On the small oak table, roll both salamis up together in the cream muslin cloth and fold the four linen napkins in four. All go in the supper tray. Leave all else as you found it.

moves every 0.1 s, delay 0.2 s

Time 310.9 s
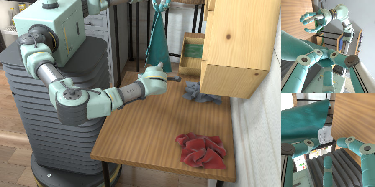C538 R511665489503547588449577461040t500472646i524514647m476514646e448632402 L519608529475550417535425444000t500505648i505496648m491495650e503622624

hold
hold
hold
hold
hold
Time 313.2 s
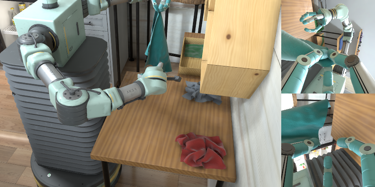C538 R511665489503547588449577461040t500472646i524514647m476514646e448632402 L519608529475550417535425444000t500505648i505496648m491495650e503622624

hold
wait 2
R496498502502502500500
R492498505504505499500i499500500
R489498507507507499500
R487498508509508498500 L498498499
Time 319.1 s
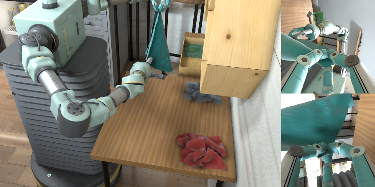C538 R505667513524521595447585495001t500490644i507503643m493503643e446645403 L519608529475550417535425444000t500505648i505496648m491495650e503622624

Rm511495494
R497499501i489495494
hold
hold
hold
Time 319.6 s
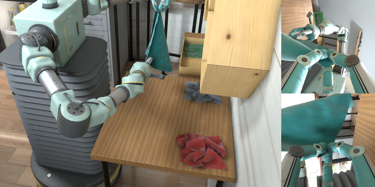C538 R505667513524521595447585495001t500490644i507503643m494503643e446645403 L519608529475550417535425444000t500505648i505496648m491495650e503622624

hold
R499497496498500500500 L500500501
R499496492497501500500 L501501503
R499494489495501501500 L502503504
R499493487495501501500 L502503504
R500491486494500501500 L503504504
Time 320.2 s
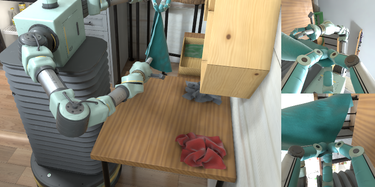C538 R505666512524523594447584493001t500490644i507503643m494503643e446644403 L519609529475550417535425444000t500505648i505496648m491495650e503622624

R501491484493500501500 L504505504
R502490483492500501500 L505506504500499499500
R502489482491500501500 L505506503
R502488481490501502500 L505507503
R503487480490501502500 L505507502499499499500
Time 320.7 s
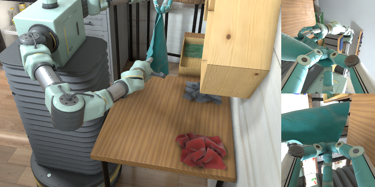C538 R505664506524531592445583487000t500490644i507503643m494503643e444635400 L521611531475550417535425444000t500505648i505496648m491495650e503623625

R504487479489501502500 L506508501
R505486478488501501500 L507509500
R505486478487501501500 L507510500500499499500
R506485477487501501500 L507510499
R506485476487501501500 L507510499500498498500
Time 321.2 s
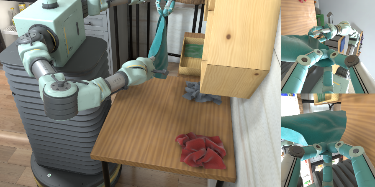C538 R507659497525546585443578475000t500490644i507503643m493503643e442623399 L524614532477549416535424445000t500505648i505496648m491495650e502625626

R507484476486501501500e498469504 L508511498500498498500
R508483475484501500500e499467506 L508513496500497497500
R509482474483502499500e499464508 L508514494500497497500
R511482473481503497500 L508515492500497496500
R513481472480503496500 L508515490500496495500
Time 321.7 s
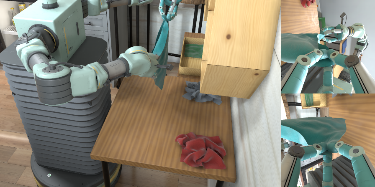C538 R510654486525562574441571461000t500490644i507503643m493503644e440611399 L528620530480550416534423446000t500505648i505496648m491495650e502628626

R514481472480504494500 L508516488501495495500
R514481473480504494500 L508516487501495494500
R514482474481504494500 L508516487501495494500
R514483476481504494500m512494493 L508515487500496493500
R513485479482504495500 L508514488500496494500
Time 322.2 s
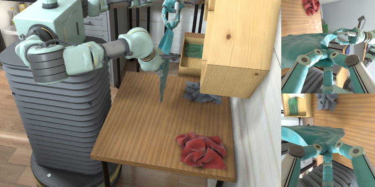C538 R516648474533578554443562446000t500490644i506503643m493503644e438597403 L532627526489552415532421448000t500505648i505496648m491495650e503631625

R512486482484504495500 L507512489501496493500
R511488484485503496500t500509496 L506510490501496494500
R510489485487503497500 L506509490501496494500
R509490487488503497500 L506508491501496494500
R509491488489503497500i489495494 L505508491501497494500
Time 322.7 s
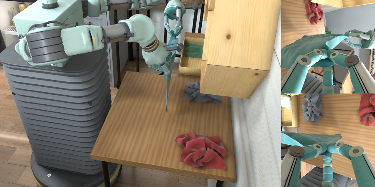C538 R521642465540586533444551435000t500490644i506502643m493503644e438586408 L536632521498553415528419449000t500505648i505496648m491495650e503634624

R508492490490503497500 L505507492502497494500
R507492491491502498500 L505506493502497495500
R506493492492502498500t500509495 L504505494502497495500
R505494493492502498500m513493492 L504504494501497496500
R505495495493502498500 L503504494501498496500
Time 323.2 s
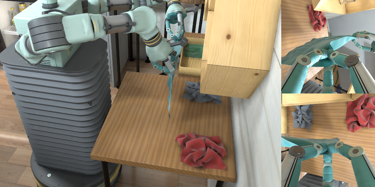C538 R525639460544588519443543430000t500490645i506503643m493503645e439580412 L539636517506555416524418448000t500505648i505496648m491495650e504635622

R504495496494502498500 L502503495501498497500
L501501497501499497500
R501498499
hold
hold
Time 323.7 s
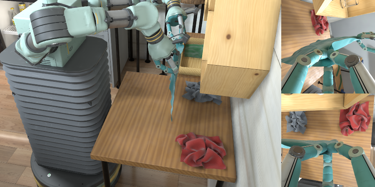C538 R528638458546588510442538428000t500490645i506503643m493503645e440577415 L540638515511555417521418448000t500505648i505496648m491495650e505635621

hold
hold
hold
R506500498499500499500 L506500499500499499500
R512501496499500498500 L513501497
R517503495498500497500e512503507 L518503496500498499500
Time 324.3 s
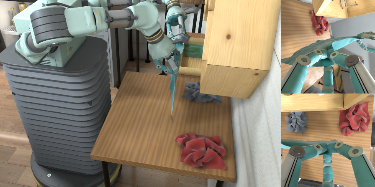C538 R528638458546588510442538428000t500490645i506503643m493503645e440577416 L540638515512555418521417447000t500505648i505496648m491495650e505635621

R516504495499500497500 L517504496
R512505497 L513505498500498499500
R508505498e509509500 L508506499
R502507499e508512497 L502507500
R497509500e506513494 L497509501
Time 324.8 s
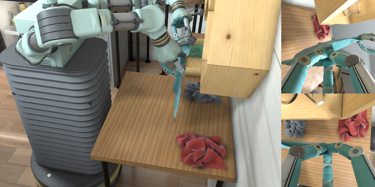C538 R534640456549587509443539428000t500490645i506503643m493503645e443578417 L547640514514555418521417448000t500505648i505496648m491495650e506635618

R492511501e503511494 L492511502500500501500
R489512502500500501500 L489512502500501502500
R486513503501500502500 L486514503
R484514503501500503500 L485514503500501502500
R484515503502500503500 L484515504500501502500
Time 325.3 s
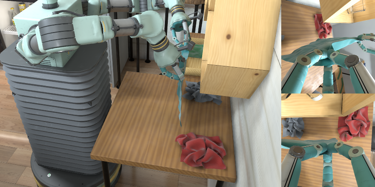C538 R533644456548587509443539428000t500490645i506503643m493503645e444581415 L546644514513555418521417448000t500505648i505496648m491495650e505638619

R483516504501499503500 L483515503500501502500
R483517503502499503500 L482516504501501502500
R482517503502499503500 L482517504501501502500
R481517503502500504500 L481518504501501502500
R480517504502499504500 L480518504501501502500
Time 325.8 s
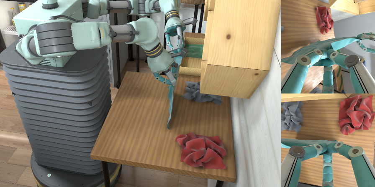C538 R526651457545589511442538428000t500490645i506503643m493503645e443584412 L539651516511556418523418447000t500505648i505496648m491495650e503642622

R479518504502499504500 L479518504501501502500
R478519504502499504500 L478518505501501502500
R477519504502499504500e499518489 L478519505501501502500
R477519504502499504500 L477519504501501502500
R477519504503499505500 L477520505501501502500
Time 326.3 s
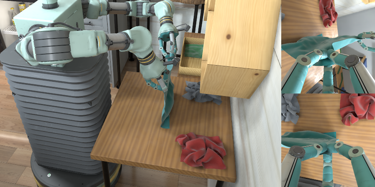C538 R518659459540591514441537429000t500490645i506503643m493503645e441587409 L531659517508557419525420446000t500505648i505496648m491495650e500646626

R477519504502499505500 L476520504502501502500
R477520505502500505500 L476520505
R476520505502500504500 L477519505502501502500
R477520505502499504500 L477520505
R477520504502499504500 L477519505502502502500
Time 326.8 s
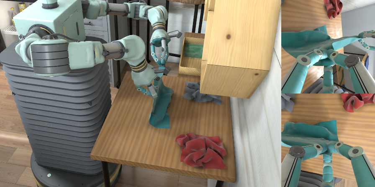C538 R510667460534592517439536429000t500490645i506502643m493503645e439593405 L523667519506559419526421444000t500505648i505496648m491495650e497651630

R478519504502499505500 L477520504
R478519504502499505500 L478519505502501502500
R478519504502499505500e500519493 L478519505502501502500
R478519504501499504500e500520493 L479519505502501502500
R479519504501500504500 L479519504502501502500
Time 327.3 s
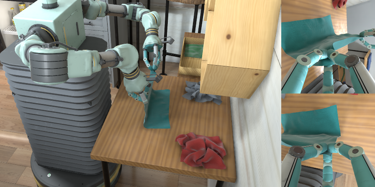C538 R500676463527594521438534430000t500490645i506502643m493503645e438597402 L513676521503561421527423442000t500505648i505496648m491495650e493655634

R479519504501500504500 L479519504502501502500
R479519504501500504500 L479519504502501501500
R479519504501499504500 L479519504503501501500
R479519504501499504500 L479519504503501501500
R479519504501499504500 L479519504503501502500
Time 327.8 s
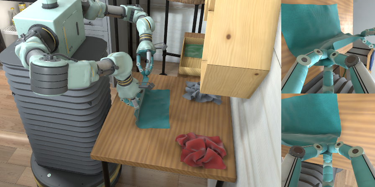C538 R492685464522595522436531430000t500490645i506502643m493503645e437604400 L505684523501563423528426439000t500505648i505496648m491495650e490658636

R479519504501499504500e500520495 L479519504503500502500
R479519504501500504500 L479519504504500502500
R479519504501500504500 L479519504504500501500
R479519504501500504500 L479519504504501501500
R479519504501499504500 L479519504504501501500
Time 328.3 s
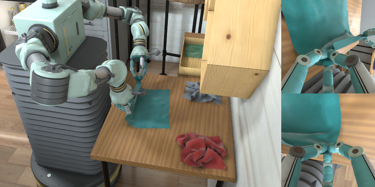C538 R483693466516596524435529430000t500490645i506502644m493503645e437610398 L497693525499567426530429436000t500505648i505496648m491495650e487662637

R480519504501499504500 L480519505504501501500
R479520504501499505500 L479519504504501501500
R479520504501499504500 L480519504504501501500
R479520504501500504500e499522497 L479519504504501501500e497507500
R481518504501500504500e498523497 L480518504504500502500
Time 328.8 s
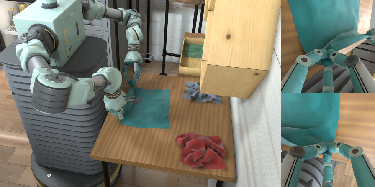C538 R475701468510596526434526429000t500490645i506502644m493503645e437616397 L489701527497571430530433432000t500505648i505496648m491495650e485665638

R486512503e499515498 L486513503503500501500
R492506502e501506500
Re501500500
hold
hold
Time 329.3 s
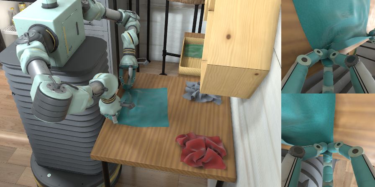C538 R469707469506596527433524430000t500490645i506502644m493503645e436623396 L483707528495574433530437429000t500505648i505496648m491495650e483668638

L499498500
R499499500 Lt500486492i483511488m521512486
R498499499 L499499499t500494495i491506493m513507491
R498500499t500508496i490495494m512494493 L499499500t500503498i501501498m503501496
Rt500504498i496499498m506498497 L498499501t500508499i506498499m498498497
R498500499t500497501i504504502m497503501 L498498503m499499497
R497499499t500495502i507505503m494505502 L497498504t500509500i508495500m495497498
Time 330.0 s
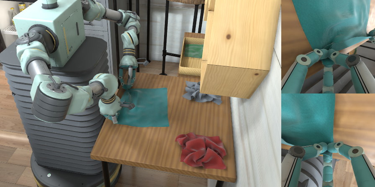C538 R469707469506596527433524430000t500490645i506502644m493503645e436623396 L483707528495574433530437429000t500506647i505496647m491495649e484668637

R496499498t500491502i509507503m491506502 L497497505501500500500i507496500m494497500
R496498497t500494501i507505502m493504501 L496498507501500501500i505497500
R495498495501500500500t500495500i505503500m495503500 L497497508t500504500i504497500m495497501
R495498493 L497498510502501501500
R494499492t500497500i503502500m497502500 L497497511502501501500t500504500i503498500m497498500
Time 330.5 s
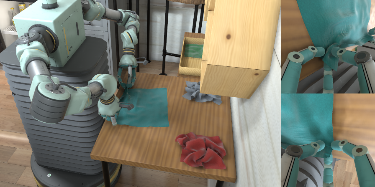C538 R468708468506596527433524430018t500483647i515508647m485508647e435623395 L482707529495574433530437428017t500517646i515492646m486492646e483668638

R494499491501500500500 L497497511
R495498491t500497500i503502500m497502500 L499497511502500501500t500503500i503499500m497498500
R496497490i502501500m498501500 L500496512502500501500
R497496489t500497500i503501500m497501500e485503494 L502495513503500501500t500503500i503498500m497498500
R497494487m498501500 L502493514503499500500t500502500m498499500
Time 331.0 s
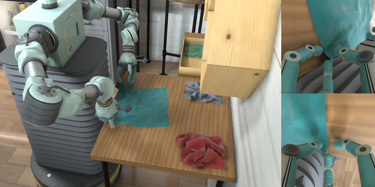C538 R466708465506596528433525430026t500479647i518511646m482511646e429623393 L481706533494576435531439427025t500521646i518490646m482490647e482665642

R497492487500501500500t500497500i502501500m498501500 L502491514503499500500t500502500i502498500m498499500
R497490487500502500500 L502490514504498501500
R498489489t500498500i502501500m498501500 L503490511504498501500t500502500i502499500m498499500
R499489492500503501500 L503490508505498501500
R501490495500503501500t500498500i502501500m498501500 L503490504505497501500t500502500i502499500m498499500
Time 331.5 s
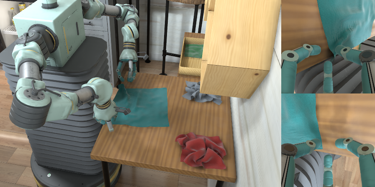C538 R465705460506596528433525431033t500475646i521512646m479512646e422623391 L482704539494578438532443424033t500525646i521487646m479488647e481660645

R503490498499504501500 L503490501506497501500
R505490499499505500500t500498500i502501500m498501500 L505490499507495501500t500502500i502499500m498499500
R507489500498506500500 L507490498507495500500
R509489500498507500500t500498500i502501500m498501500 L509490497508493500500t500502500i502499500m498499500
R511489500497507499500 L511490497508493500500
